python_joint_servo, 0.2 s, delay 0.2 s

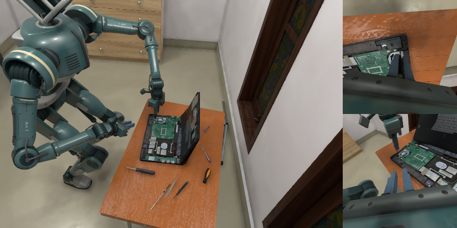R joints 1 41 -47 114 -129 24 -26, 352 -38 131, 42 77 -47, 88 -48 0, 14. L joints 82 25 -126 85 -96 51 -132, 446 148 71, -1 2 -100, 29 96 1, 9. Torso joints 250. Base. Camera 685 -828 1069, -11 70 -71, 98 20 5
right.servo_j([0.026, 0.718, -0.818, 1.990, -2.244, 0.415, -0.460])
right.gripper.move(0.014)
left.servo_j([1.427, 0.434, -2.198, 1.492, -1.675, 0.896, -2.302])
left.gripper.move(0.009)
torso.move(0.250)
base.move(0.000, 0.000, 0.000)

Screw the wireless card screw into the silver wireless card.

right.servo_j([0.026, 0.718, -0.820, 1.988, -2.242, 0.413, -0.463])
left.servo_j([1.407, 0.458, -2.170, 1.497, -1.700, 0.910, -1.517])
left.gripper.move(0.000)
